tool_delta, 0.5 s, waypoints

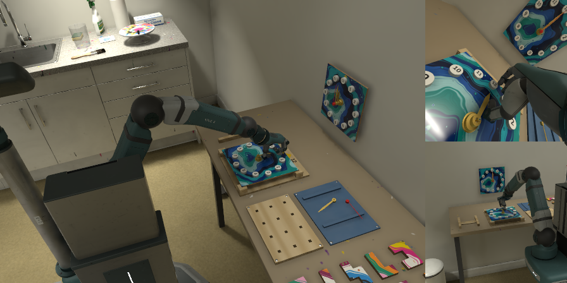R 178 842 974, 9 99 4, 92 -10 38, 27, tips 17 18 106, 16 76 107, 6 43 74. Base. Camera 872, -5 61 79, 100 9 0

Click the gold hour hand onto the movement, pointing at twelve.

R499495478501501502501t500500500i500501500m500500500 B500500500
